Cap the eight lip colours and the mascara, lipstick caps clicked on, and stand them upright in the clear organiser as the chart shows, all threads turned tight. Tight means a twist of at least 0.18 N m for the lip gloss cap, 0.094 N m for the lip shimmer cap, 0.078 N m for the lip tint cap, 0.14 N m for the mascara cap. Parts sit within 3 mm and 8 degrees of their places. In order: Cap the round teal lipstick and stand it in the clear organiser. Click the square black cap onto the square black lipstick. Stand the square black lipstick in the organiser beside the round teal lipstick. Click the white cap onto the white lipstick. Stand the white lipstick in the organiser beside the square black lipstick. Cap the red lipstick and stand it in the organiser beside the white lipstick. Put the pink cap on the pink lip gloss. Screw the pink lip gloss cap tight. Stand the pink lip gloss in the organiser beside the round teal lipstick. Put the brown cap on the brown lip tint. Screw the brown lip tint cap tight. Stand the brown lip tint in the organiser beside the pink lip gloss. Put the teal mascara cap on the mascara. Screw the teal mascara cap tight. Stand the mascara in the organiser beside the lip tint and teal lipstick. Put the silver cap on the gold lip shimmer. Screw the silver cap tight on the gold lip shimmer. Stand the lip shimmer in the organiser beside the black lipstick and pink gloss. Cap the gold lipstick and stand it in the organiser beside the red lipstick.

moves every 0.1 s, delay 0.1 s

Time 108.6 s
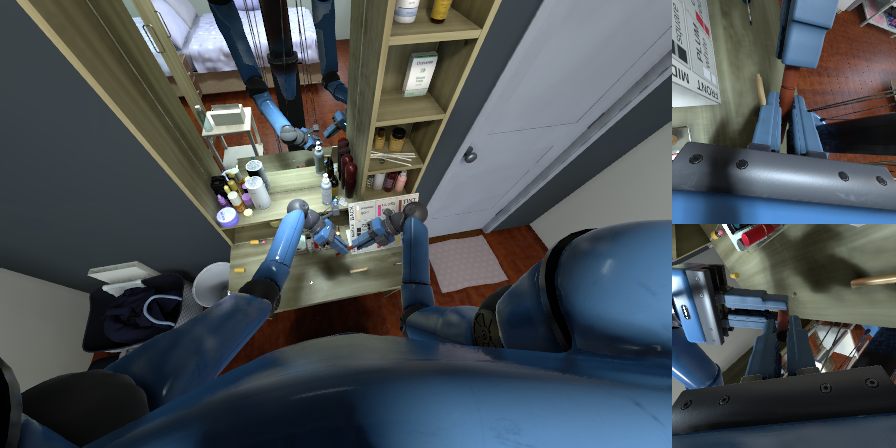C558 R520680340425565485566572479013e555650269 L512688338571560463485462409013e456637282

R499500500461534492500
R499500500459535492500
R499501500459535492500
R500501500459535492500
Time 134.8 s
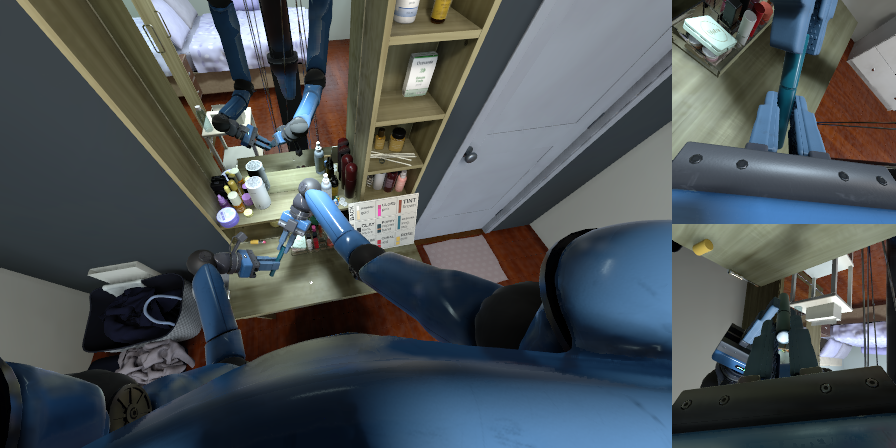C558 R456677333457565437588515455016e523631302 L450686325576561524554462425016e443651241

R499500499477535465500
R500500499477535466500
R500501499477535466500
R500500499477534466500
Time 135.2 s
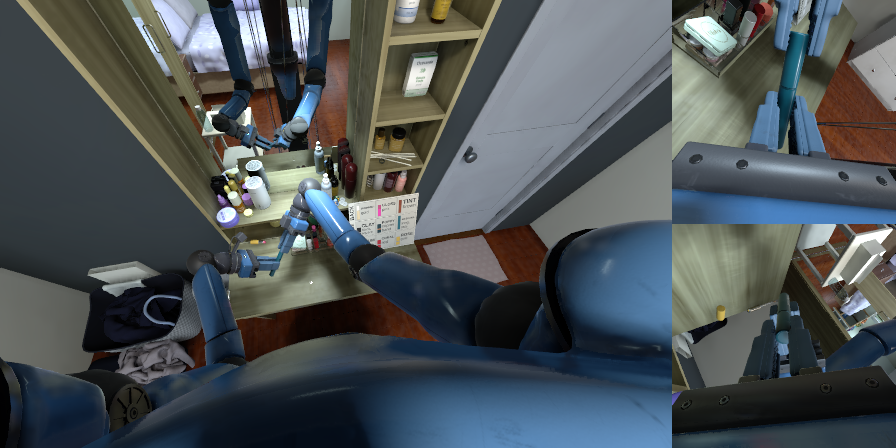C558 R456677333457565437545455423016e523631302 L450686325576560524553462424016e443651240

R500500499477534466500
R499500499477535466500
R500500499477535466500
R500500500477534466500
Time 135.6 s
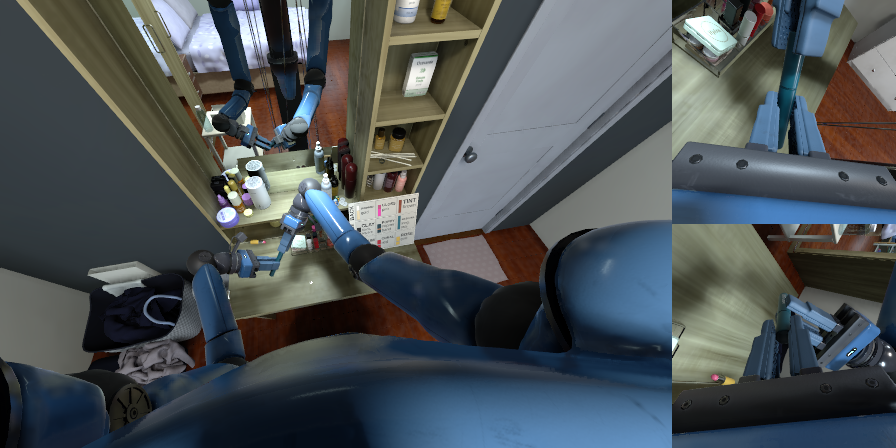C558 R456677333457564437473424441016e523631302 L450686325576560524554462425016e443651240

R500500500477534466500
R500500500477535465500
R500500499477535465500
R500501499477534466500
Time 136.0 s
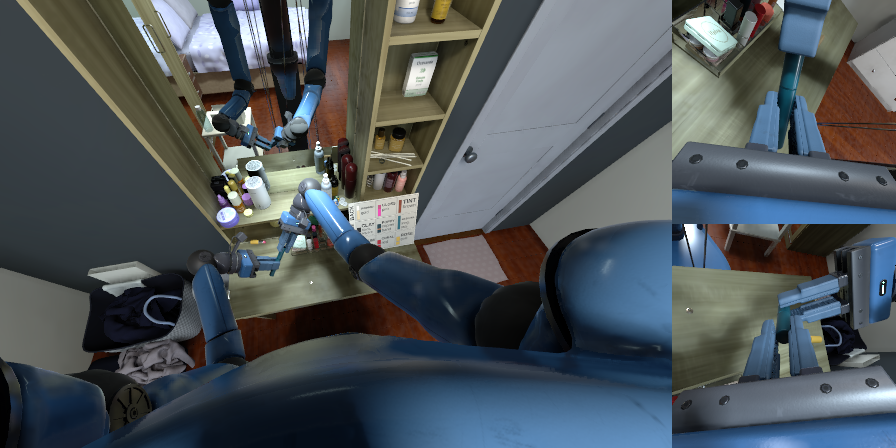C558 R456677333457564437418443498016e523631303 L450686325576560524554462425016e443651240

R500501499477534466500
R500500500477534466500
R500500500477534466500
R500500500477535465500
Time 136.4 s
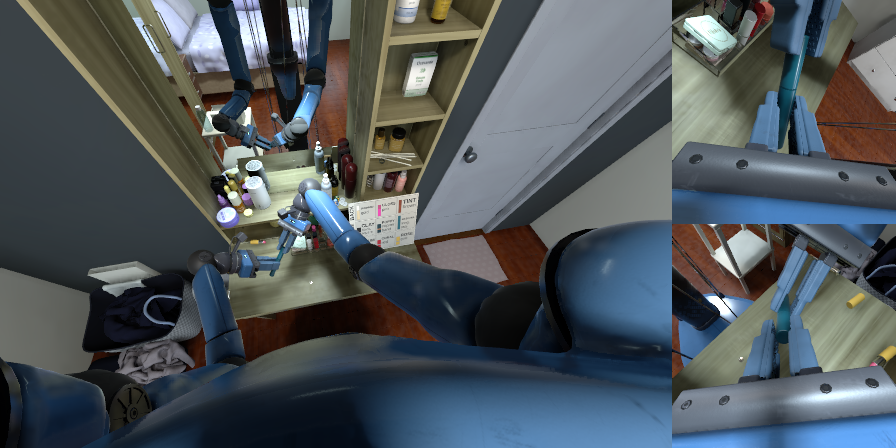C558 R455677333457564437417498555016e523631303 L450686325576561524554462425016e443651240

R500500500477535465500
R500500499477534466500
R500500499477534466500
R500500499477534466500
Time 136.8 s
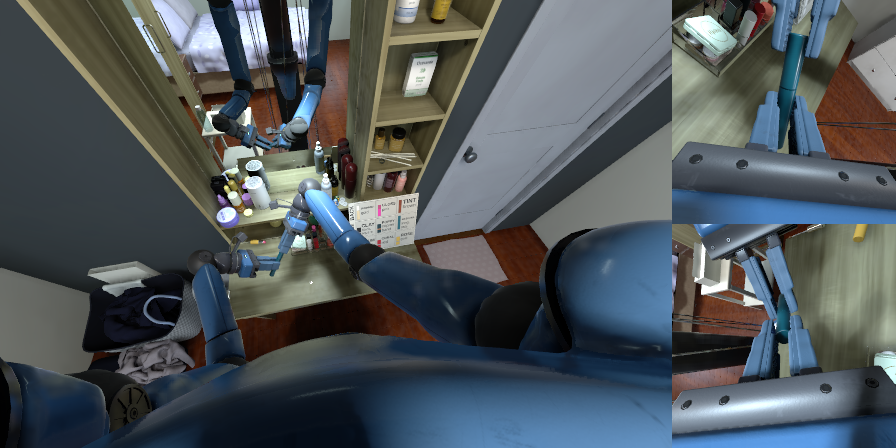C558 R455677333457564437469555577016e523631303 L450686325576561524554462425016e443651240

R501500500477535466500
R501500500478532468510
R500500500487519480507
R500499499496506493500
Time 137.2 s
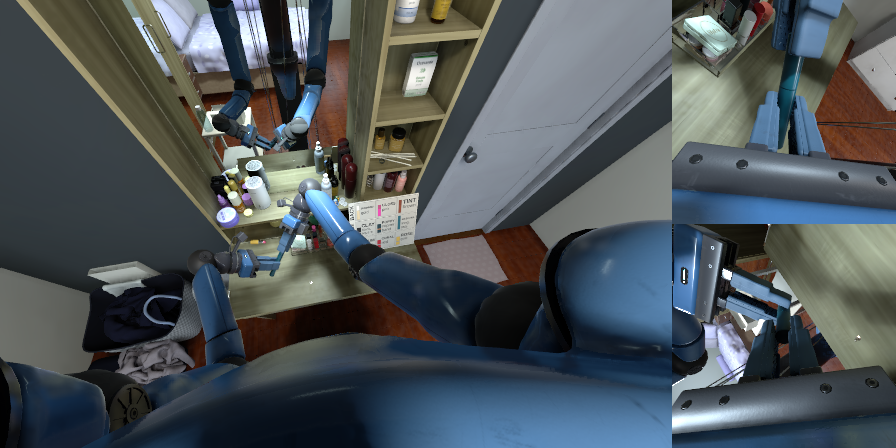C558 R455677333457564437535577554016e523631302 L450686325576561523554462425016e443651241

hold
R500500500502498502500
R500500500510486514500
R500500500518473527500
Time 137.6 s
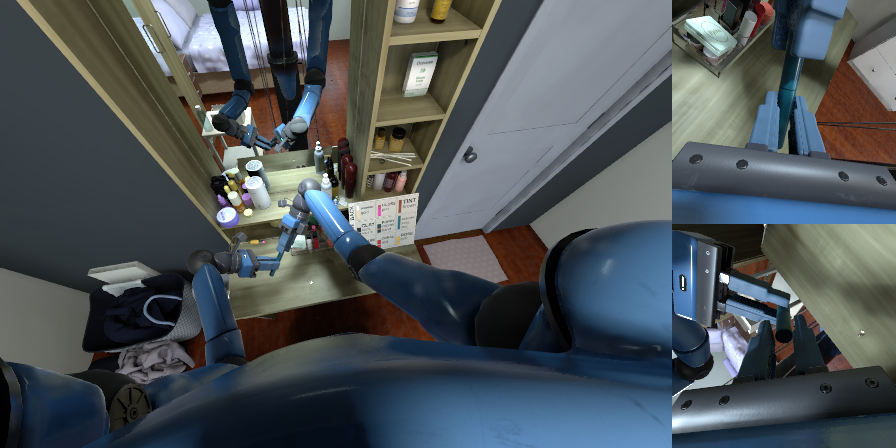C558 R455677333457565437533576556023e523631302 L450686325576561524554462425016e443651241

R500499500521467532500
R500499500522466533500
R500500500522466533500
R500500500522467533500
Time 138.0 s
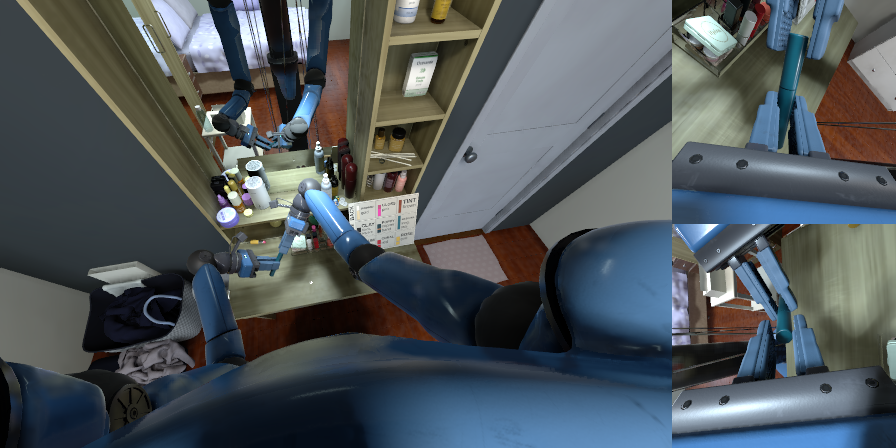C558 R455677333457564437465553577023e523631302 L450686325576561524554462425016e443651240

R500499500523467533500
R501500500523467532500
R501500499522466532500
R500499499522466533500
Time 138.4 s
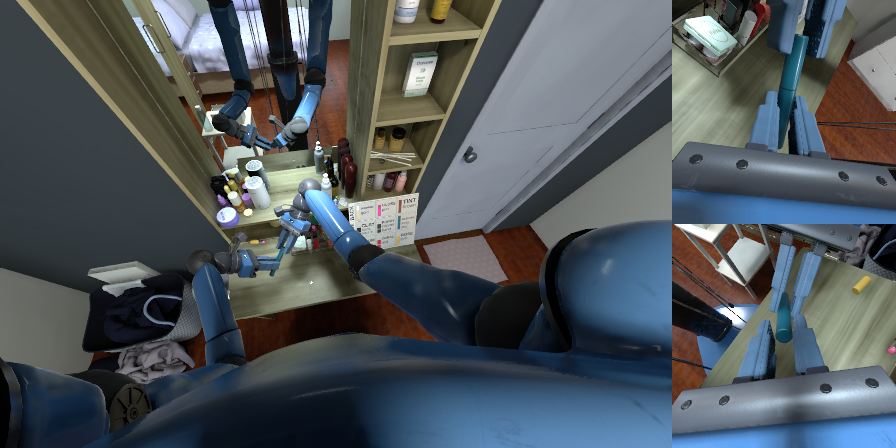C558 R456677333457565437416498555023e523631302 L450686325576561524554462425016e443651241

R499499500522466533500
R500500500521469530477
R500500500513481519500
hold
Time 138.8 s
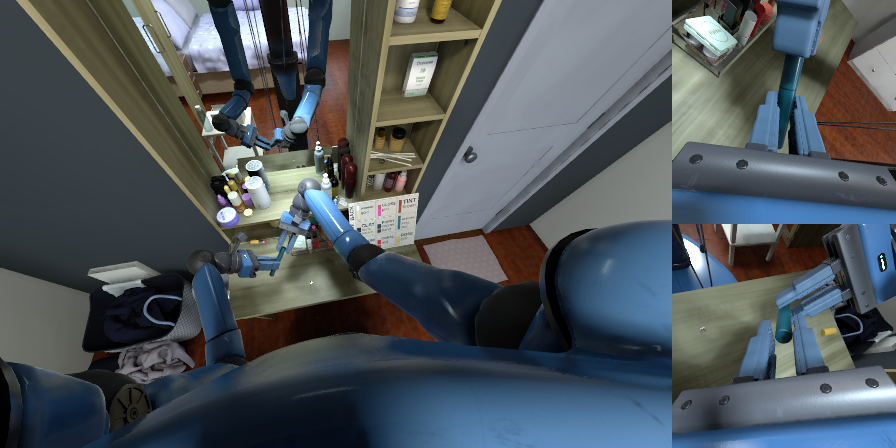C558 R456677333457565437415447504022e522631303 L450686325576561524554462425016e443651240

hold
R500499500500500500500
hold
R500500500
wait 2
R500499500490514486500
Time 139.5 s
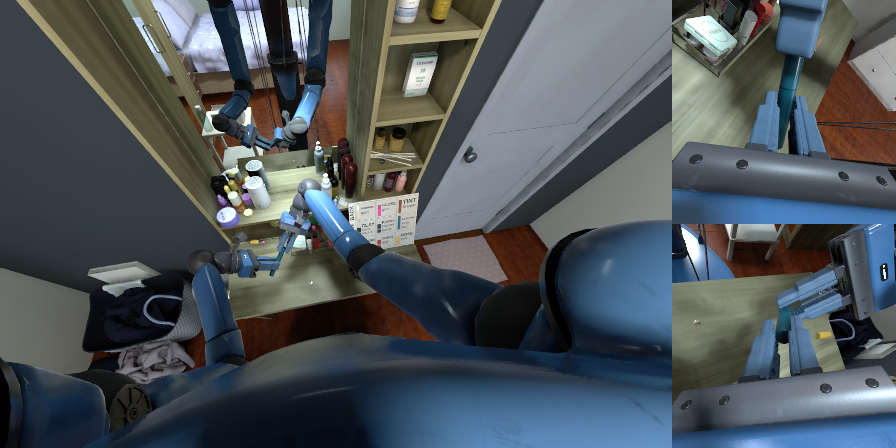C558 R455677333457564437416445501016e522630303 L450686325576561524554462425016e443651241

R500499500481529472500
R500500500478533468500
R500500500478534467500
R500500500478534467500
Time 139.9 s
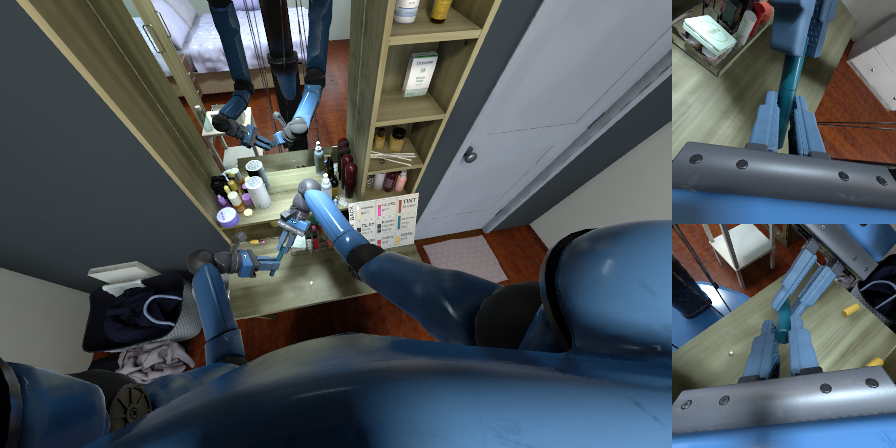C558 R455677333457564437412487546016e522630303 L450686325576560523553461425016e443651241

R500500500478533468500
R500499500483525476500
R500499500489516484500
R500500500505493507500
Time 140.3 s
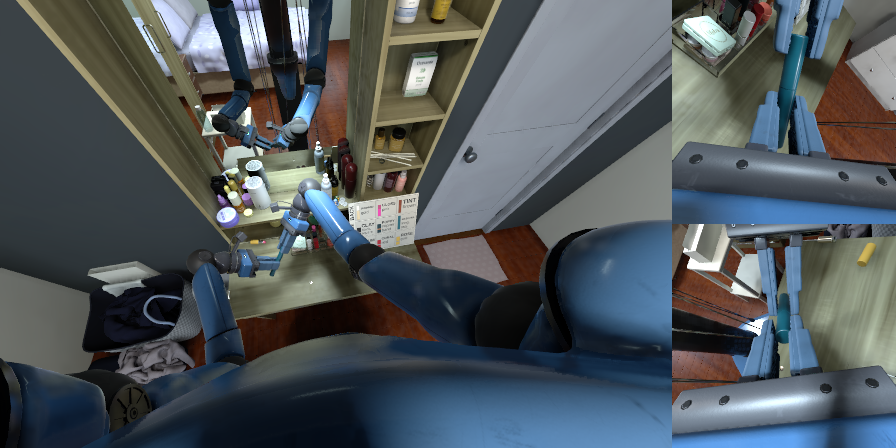C558 R455677333457564437442534574016e522631303 L450686325577560523553461425016e443651241

hold
hold
L500499499499501499500
hold
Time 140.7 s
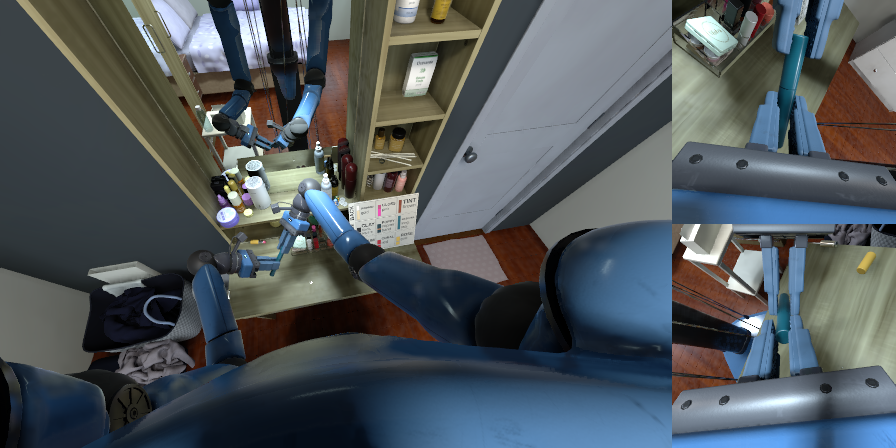C558 R455677333457564437434525571016e522631303 L450686325576561524554462425016e443651240

R500500500495507493500 L500500500499501499500
R501500500486521479500
R500500500481529472500
R500500500481528472500
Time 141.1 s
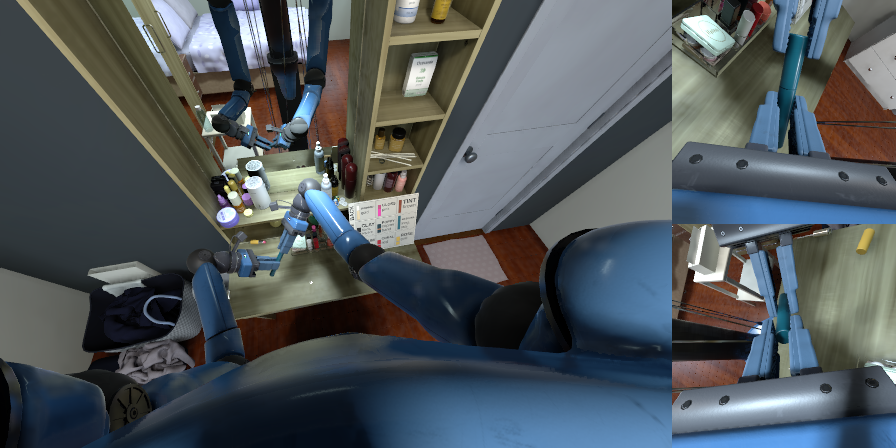C558 R455677333457564437456546577016e523631303 L450686325577560522552460424016e443651241

R501500500485522478500 L500499500501499501500
R500500500490515485500
R500500499494509491500 L500500500501499501511
hold
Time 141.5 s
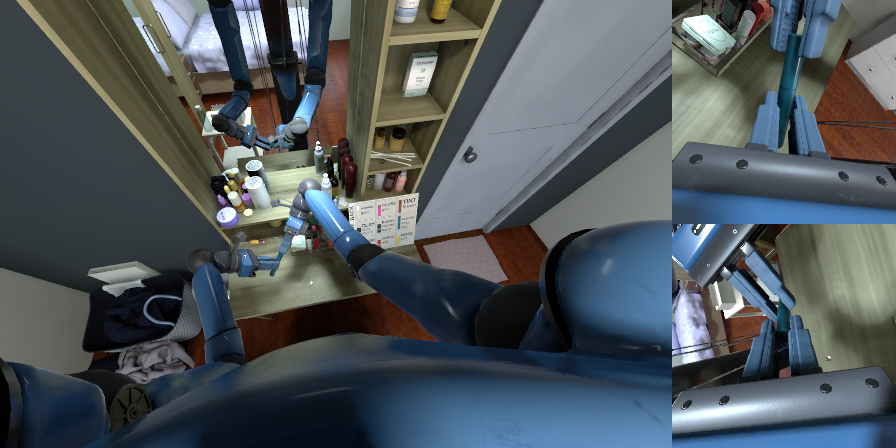C558 R455677333457564437494568573016e522630303 L450686325577560522553461425016e443651241

hold
hold
R500499500 L500500499500500500500
hold
hold
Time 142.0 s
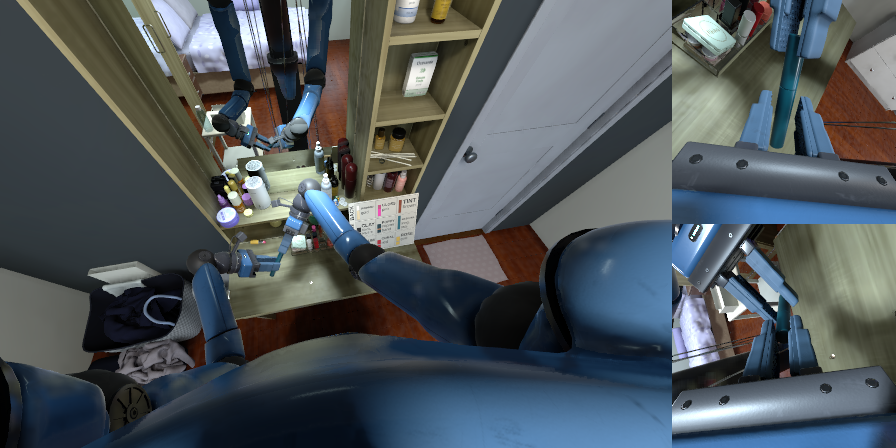C558 R455677333457564437497569572016e522631303 L450686325577560523553461425027e443651241

hold
R503500501504498501500 L493494498
R507500502509495503500 L486489495501501501500
R510499503513492504500 L483491488503504503500
R513499505517489504500 L484497482506508507496
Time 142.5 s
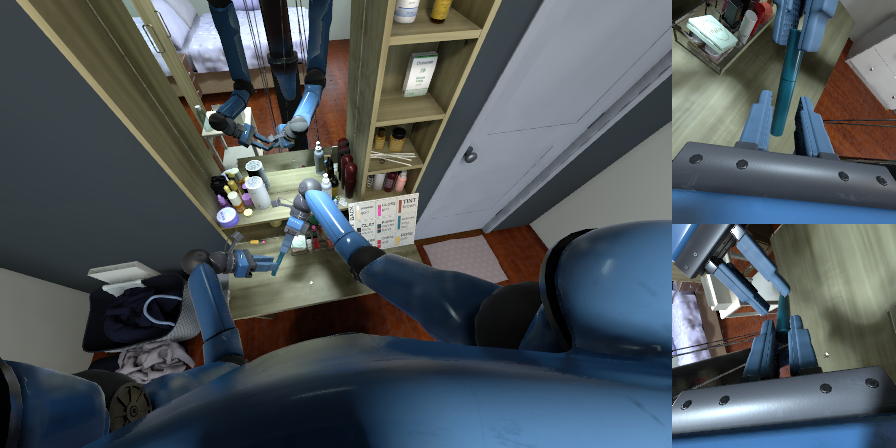C558 R457678334458568440493564577016e524632301 L447684324576561523553462424027e442651241

R516499506521486505500 L489508478510514512500
R518499507524484505500 L493517477513519515500
R518498507525482504500 L490520482513522516500
R518498507524481502500 L484518488513524516500
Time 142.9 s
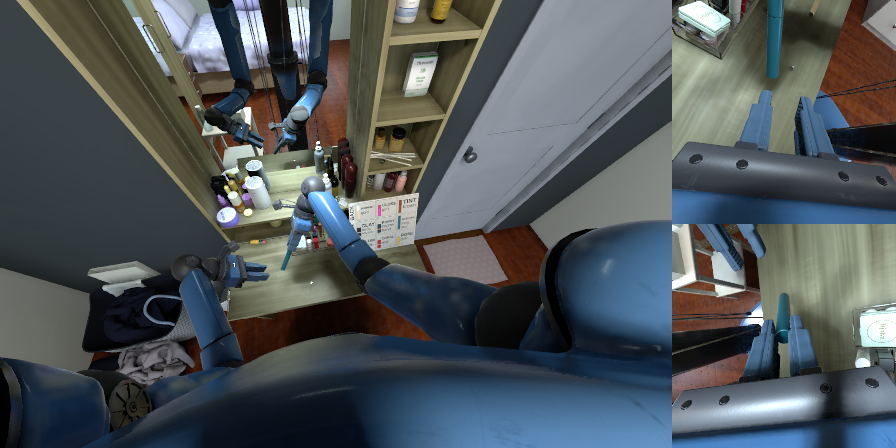C558 R464677337463582455472536589016e527637295 L442687315570570518541482410023e444651238

R519499508523481500500 L480516492512525515500
R518499509523480499500 L477516495511525515500
R518498509523480498500 L476515496510526514500
R519497508522479497500 L476514496508527513500
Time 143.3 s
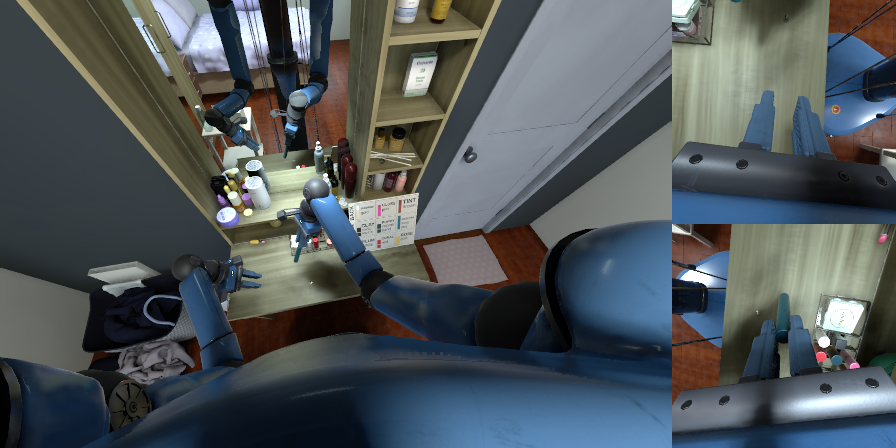C558 R472676340472593478445503584016e531642288 L433695311556582508506506400023e443651239

R519497508521479496500 L476513497507527512500
R519496508521479494500 L476514497507528512500
R519496509521478492500 L475514496506529511500
R519496509520478491500 L475513496504529510500
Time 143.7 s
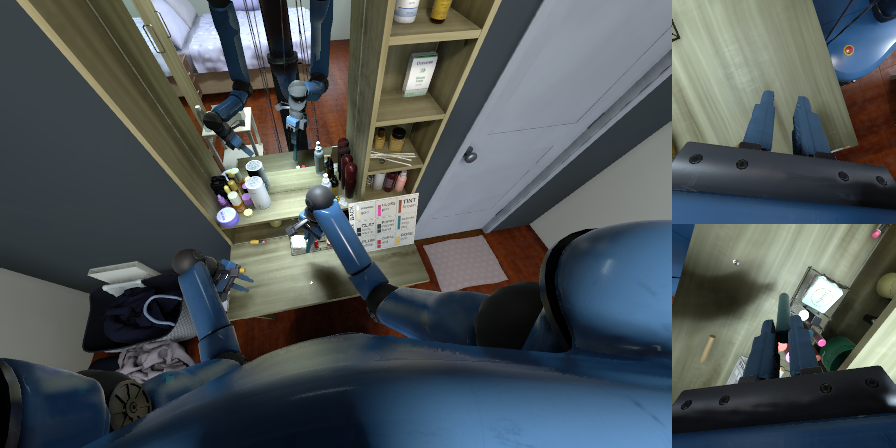C558 R480675344481598504421483559016e534645280 L422701309541591498463514408023e441651243

R518496512518478489500 L475513497502530509500
R516497519514479488500 L475513497501530508500
R507501532501485490500 L475513496500530507500
R498506541489492492500 L475512497499530507500
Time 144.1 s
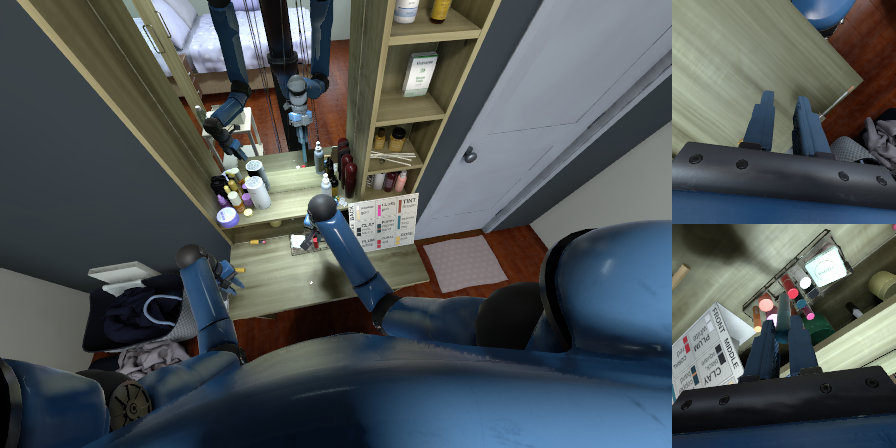C558 R488673350492596525404485524016e537647276 L411707308525596486424510435023e438650248

R495513535485497495500 L478511498498527506500
R496519521486499497500 L482509499498522504500
R498517511490500498500 L487506498498517502500
R499511505494500499500 L491504497499511502500
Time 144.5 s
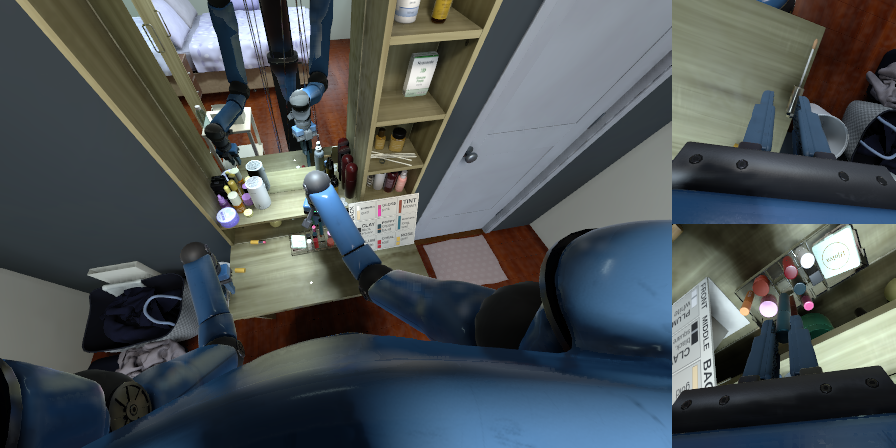C558 R488679364499600506402498518016e529638293 L401712306509597477404502471023e437649251

R500505501 L495501498500506501500
hold
hold
R500501500
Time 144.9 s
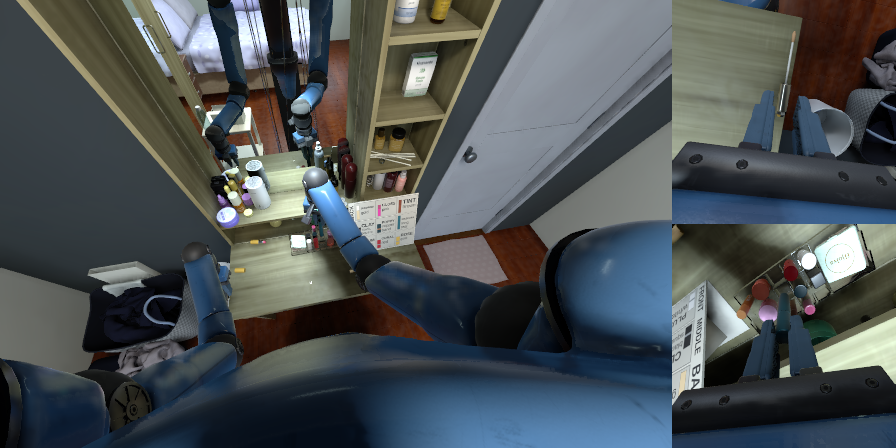C558 R487682366500600501402500518016e527636298 L398713306505597475402501482023e436649252

R500502500 L501501500
R500506499499501500500 L501504500499499501500
R500512499 L500507500
R500516500 L499509501500499500500
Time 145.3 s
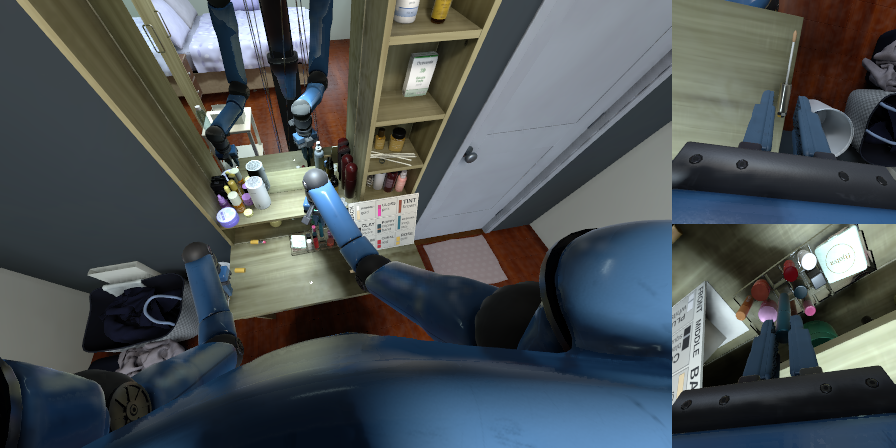C558 R487684366500600500402500519016e527636297 L399714306505596474402500481023e436649252

R500518499 L500510501
R500517500 L500509500
R500515500 L500508500
R500511500 L500506499
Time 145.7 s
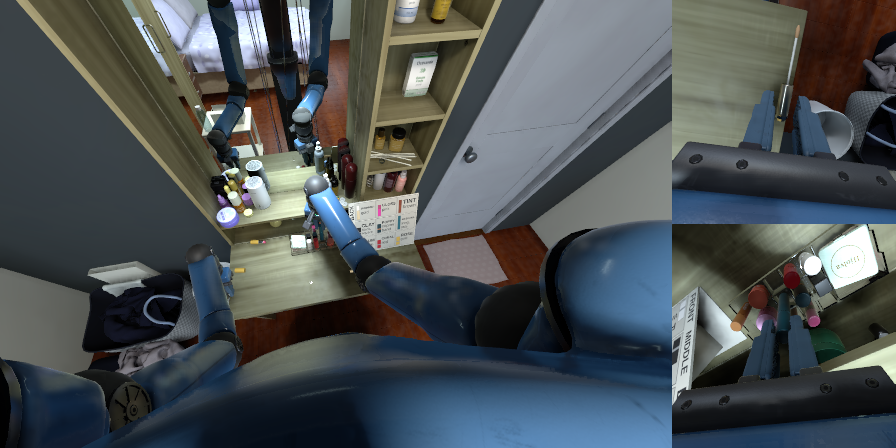C558 R487692366500600499402500519016e527636297 L399719306505596474402500480023e435648253

R500508499 L500504499
L500502500
L500501500
R500502500
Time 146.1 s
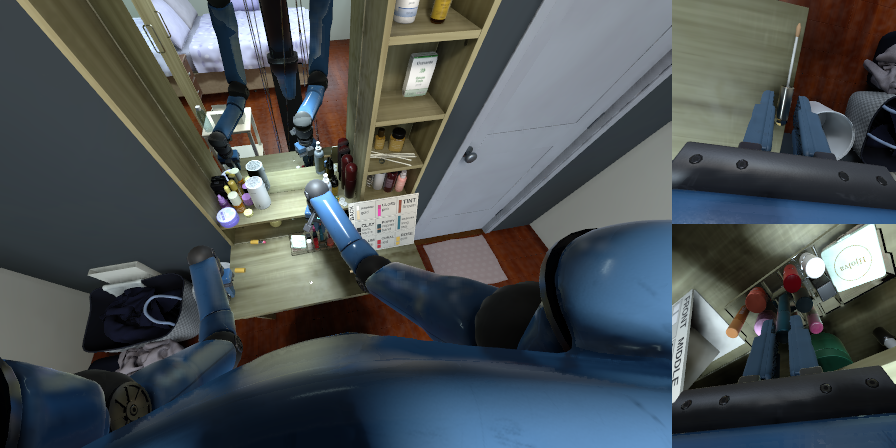C558 R487695366500600500402500519016e527636297 L398721306505596474402500480023e435648254

R500502500499500500510 L500500500500500500477
R500502500499500500509
hold
hold
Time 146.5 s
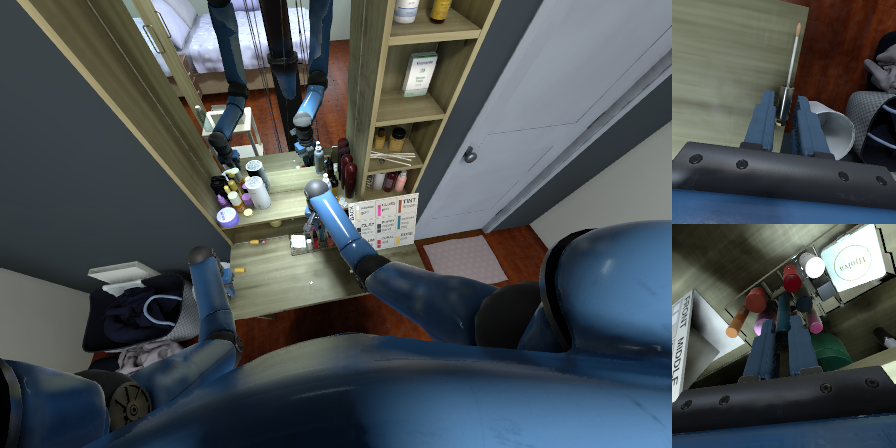C558 R487695366500600499402501519021e527636298 L398721306505597474402500480015e435648254

hold
hold
hold
hold
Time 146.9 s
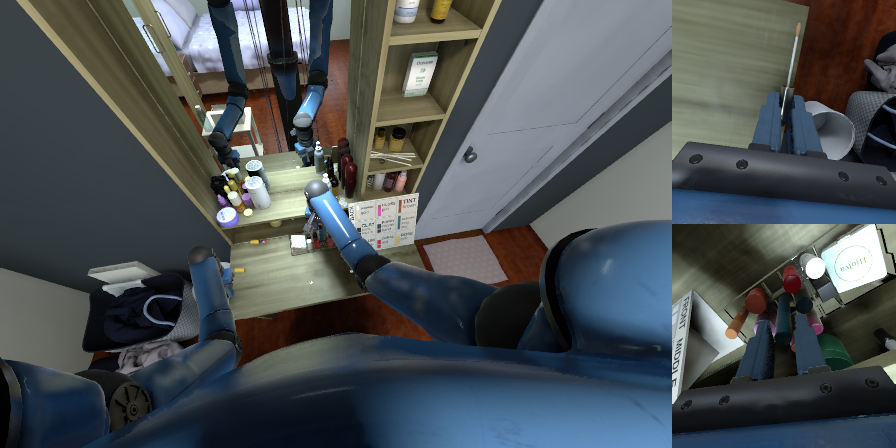C558 R487696366500600499402500519025e527636297 L398721306505596474402500480013e435648254

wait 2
R500491500 L500492500
R501482499500499500500 L502483501
R504479496500494500500 L508478505503498501500
R509483493500488500500 L516476509507495501500
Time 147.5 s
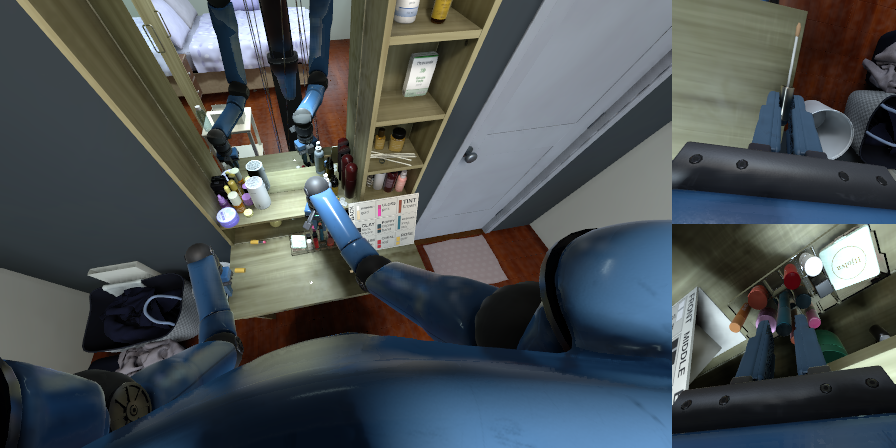C558 R487691365500600499401500517025e527636297 L399716307505597475402500480013e436649253

R515494488501481499500 L529478514513492501500
R520507484500474499500 L542482518519490501500
R523513482500470499500 L548484519522488501500
R523514482500470499500 L549485519522487499500
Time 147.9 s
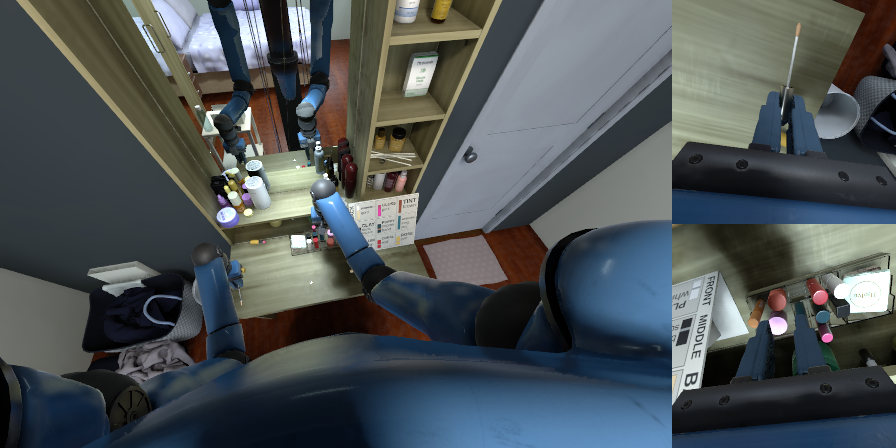C558 R494690360501600500401501484025e531640292 L414707314504600498405503468013e442651244

R523514482499470498500 L549485520522487498500
R522514482499470498500 L549484521523488497500
R522515482499470499500 L549484520523488496500
R522515482499470499500 L549483519523488495500
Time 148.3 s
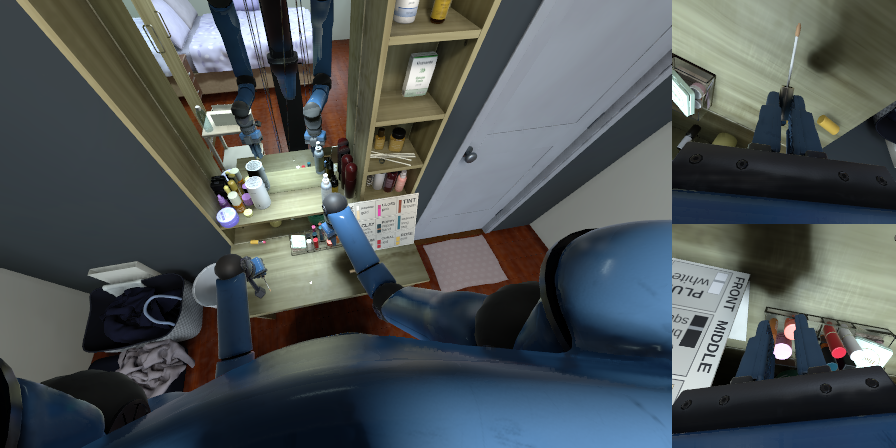C558 R504696352503600500419503441025e538645282 L435700322503595532413519454013e448651227

R522514482499470498500 L548483519522489494500
R523514482499470498500 L546483518521490494500
R523514482499470498500 L542485517520491494500
R522514482499470499500 L538486515518493494500
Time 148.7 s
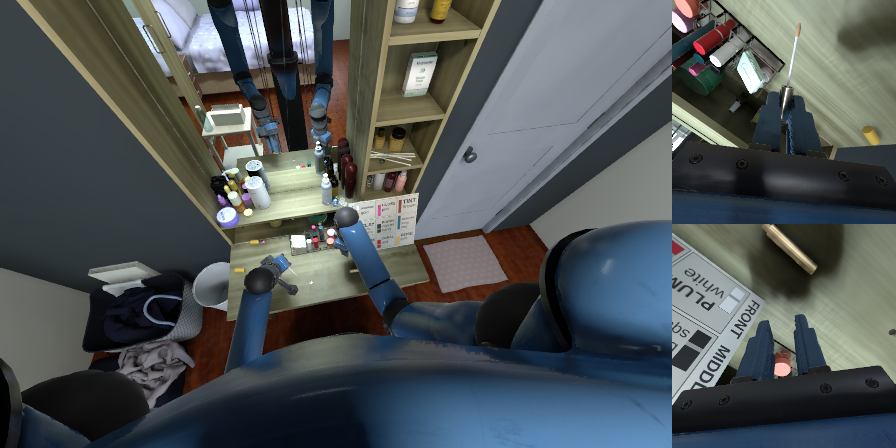C558 R515703344506600501454503411025e544649272 L456692331502579561424541449013e445650216

R521514483499471499500 L535487514516494494500
R521514483498472498500 L532488512515495494500
R519513485498474498500 L527490510513496494500
R516512487499479499500 L521492507510497495500
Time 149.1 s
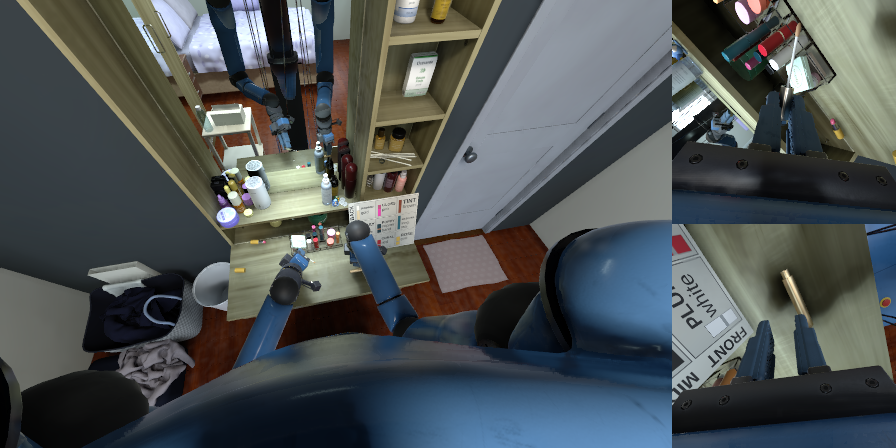C558 R524709336507600501497501400025e549651262 L470687336502562578433559455013e440650216

R511511491499485499500 L515493505507498497500
R507510494499490499500 L511495504505499498500
R503505497500495499500 L506498502
R501501499
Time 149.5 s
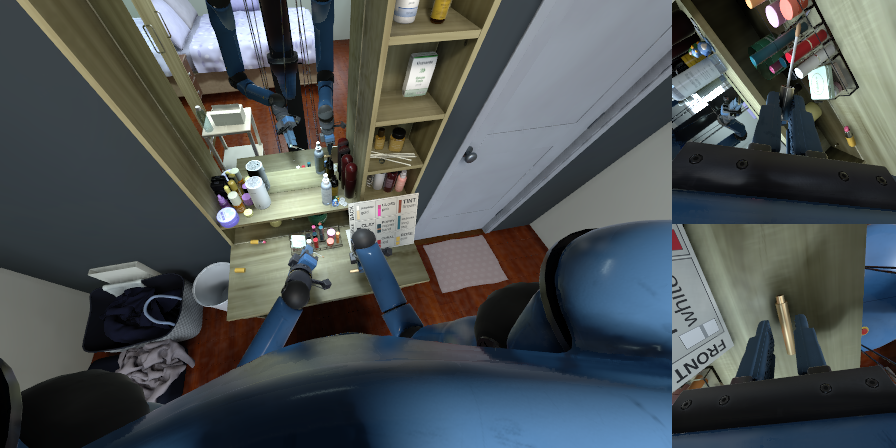C558 R529714332508600501518500402025e551651257 L477684338502554584437566459013e439650218

L500500500
R500500500
R500501500
R500505500
R500509500500499501500
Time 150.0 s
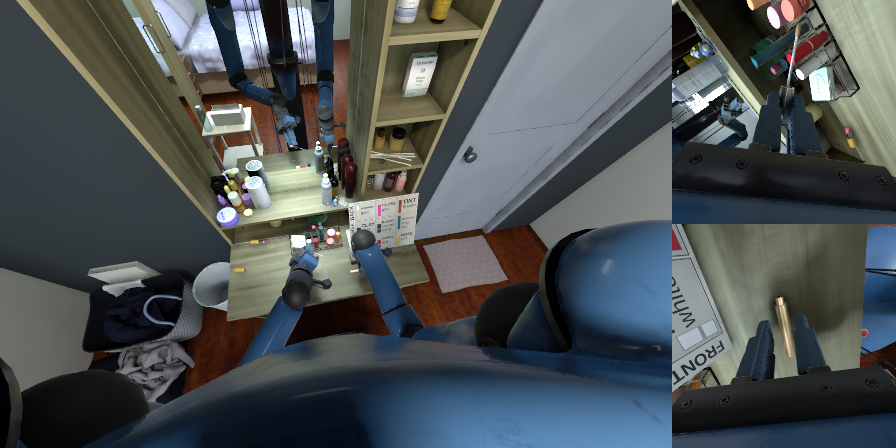C558 R529714332509600502518500402025e552651257 L477684338503554584437566459013e439650218

R499512500
R500513500
R500510501
R500506500
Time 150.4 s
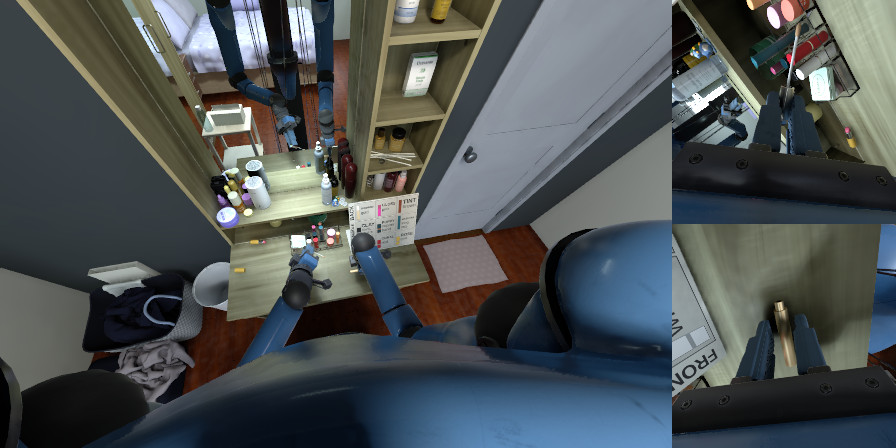C558 R529720332508600501519500402025e552651257 L477684338503554584437566459013e439650218

R500503500
hold
hold
R500500500500500500475
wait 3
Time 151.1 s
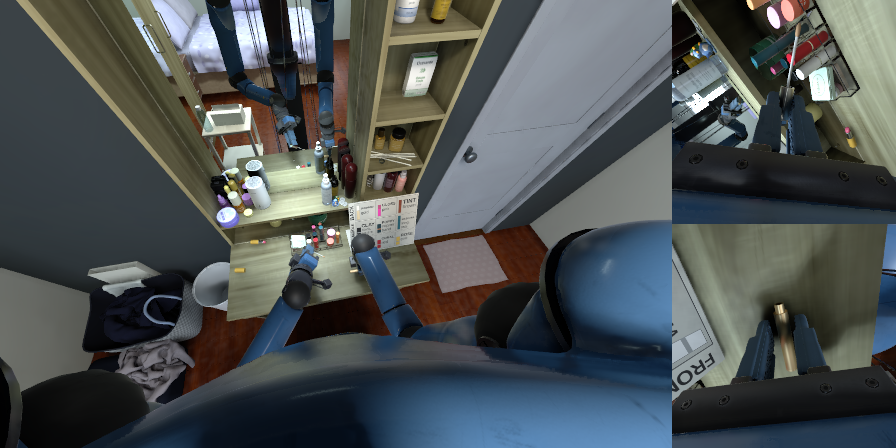C558 R529721332508600502519500402025e551651257 L477684338503554584437566459013e439650218

hold
hold
hold
hold
R500489500
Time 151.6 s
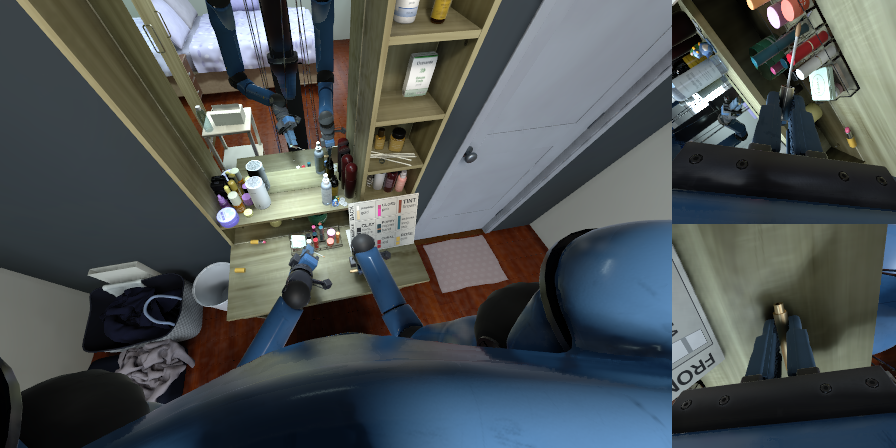C558 R529721332508600502519500402013e551651257 L477684338503554584437566459013e439650218

R499480500500501500500
R496479499499509502500
R493481499498517504500
R491487501497524506500
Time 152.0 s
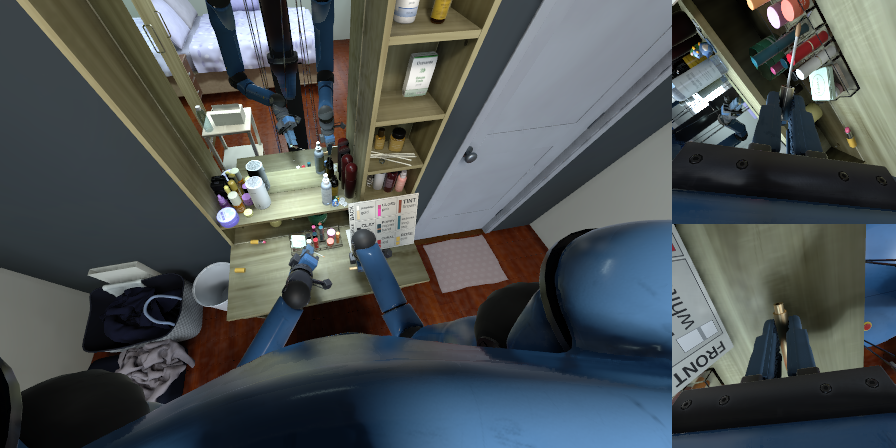C558 R527713332506600500510500400013e552651257 L477684338503554584437566459013e439650218

R490494501496529507500
R490497501495531507500
R490497500494531507500
R490497500493531506500
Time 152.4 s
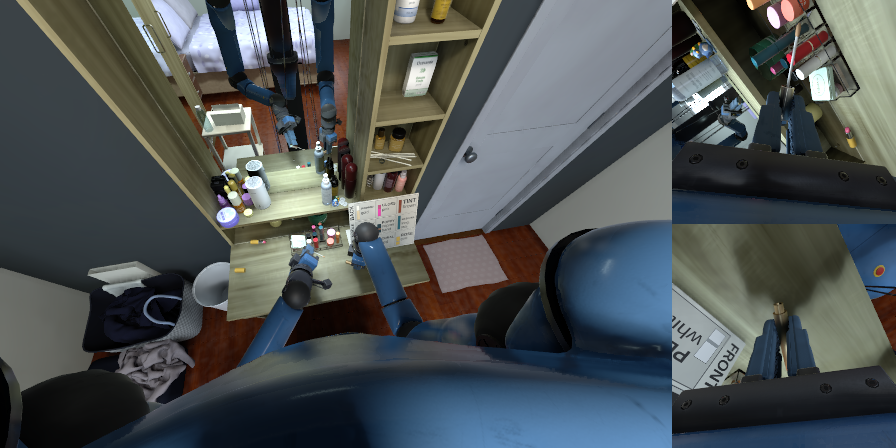C558 R523710332494600494466492406013e551651260 L477684338503554584437566459013e439650218

R490497501492531506500
R489497501491531505500
R489497500490530504500
R490497500489530504500
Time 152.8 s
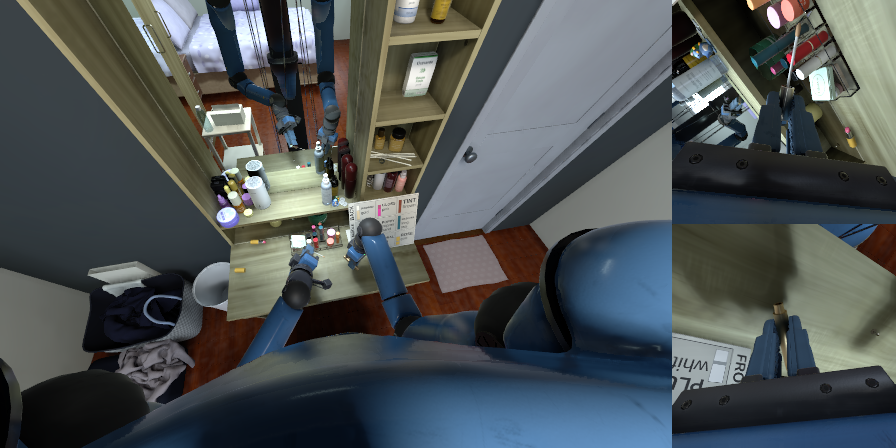C558 R518709333481597487428477434013e550651263 L477684338503554584437566459013e439650218

R490497500488530503500
R490497500488530503500
R490497501487529502500
R490496501485529502500
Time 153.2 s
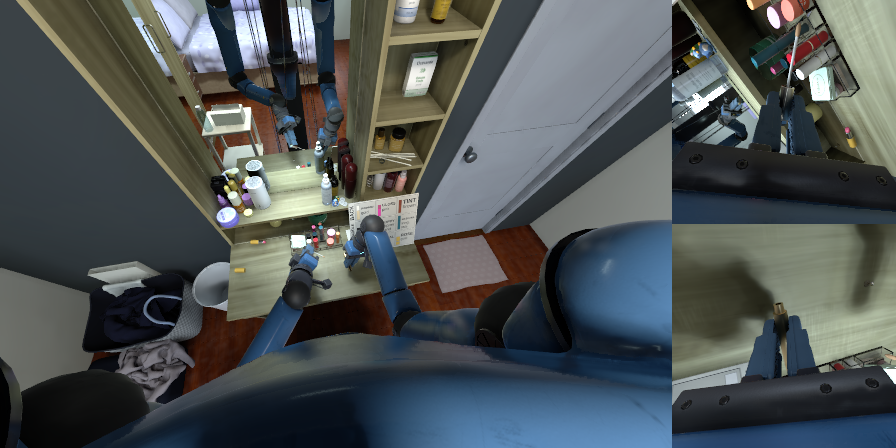C558 R514708333469593481409465478013e550651266 L477684338503554584437566459013e439650218

R490496501484528502500
R490497500484528501500
R490496500483527500500
R490496501482527500500
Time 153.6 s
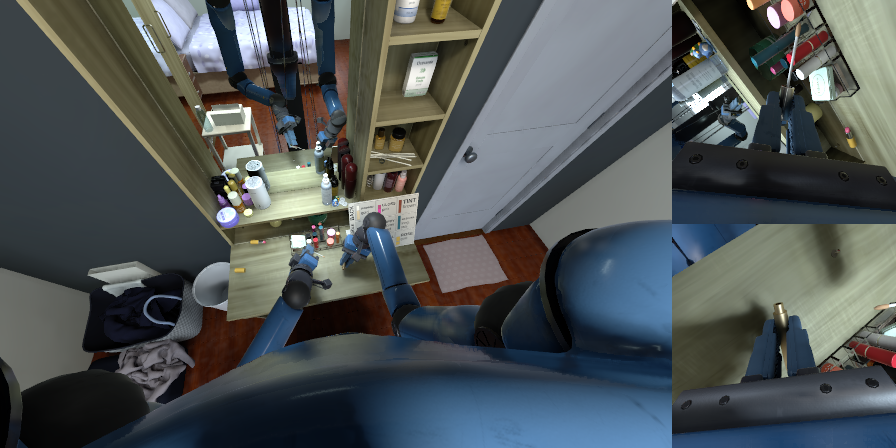C558 R509707333457587474411464527013e550650269 L477684338503554584437566459013e439650218

R490496500481526499500
R490496500480525499500
R490496501480525499500
R491496501479524498500
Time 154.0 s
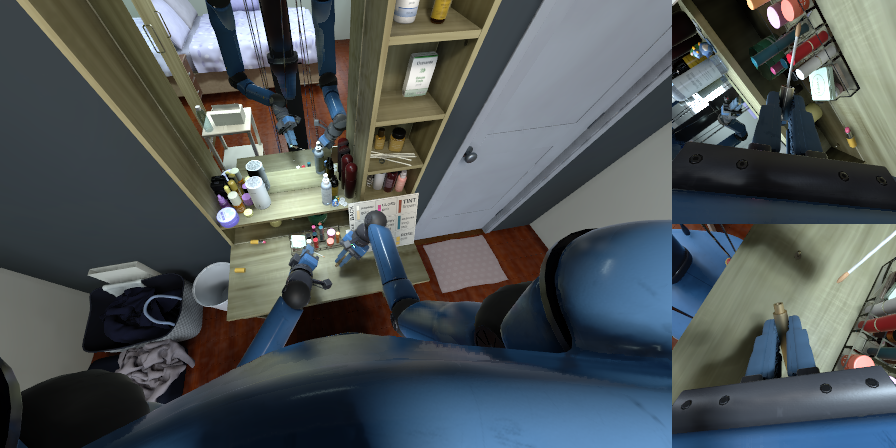C558 R505705333447579469430480568013e549649273 L477684338503554584437566459013e439650218

R491496501478524497500
R490496501477523497500
R491496500477521497500
R492496500479519497500
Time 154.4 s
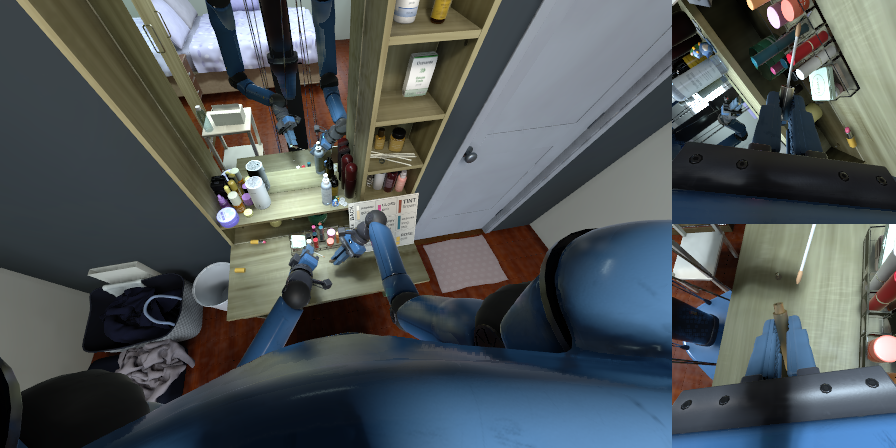C558 R500703334438569464459511591013e549648277 L477684338503554584437566459013e439650218

R493496501482516497500
R494497501486512498500
R496498500490508499500
R498499500495504499500
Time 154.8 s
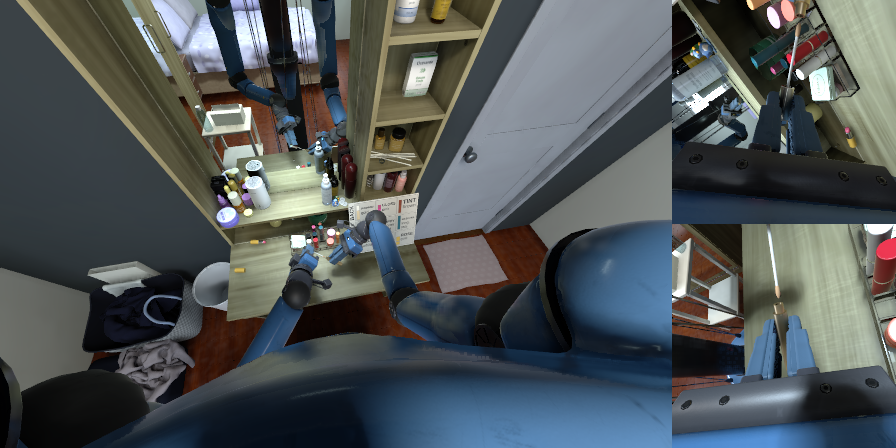C558 R497702334432562461480535591013e549647280 L477684338503554584437566459013e439650218

hold
R500500500
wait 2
L500499500501500500500
L500499501
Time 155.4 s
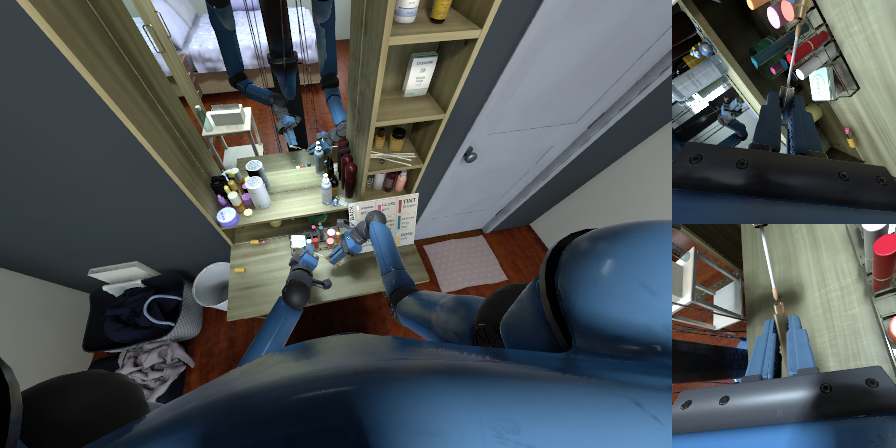C558 R497702334431561461482538591013e549647280 L477684338503554584437566459013e439650218

R500500500499500500500 L500500500
L501501500
R500499500 L502502500
L503502500
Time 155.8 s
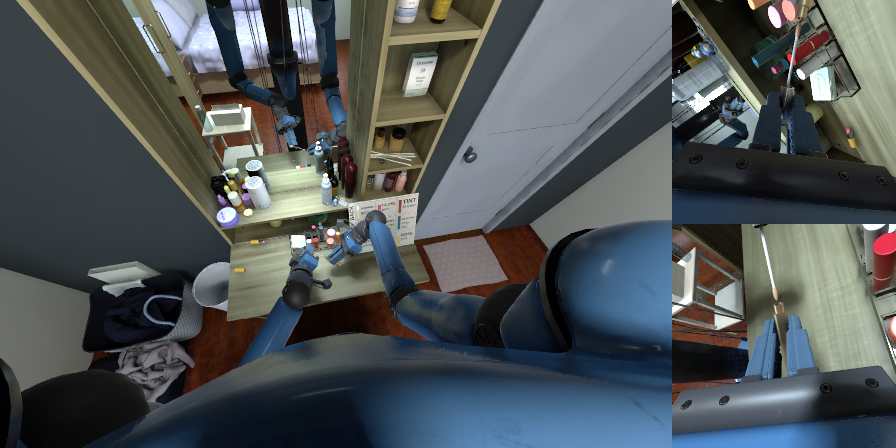C558 R497702334431561461482539591013e549647281 L477684339503553585437567460013e439650218

L504503499
L504503499
L503502499
hold
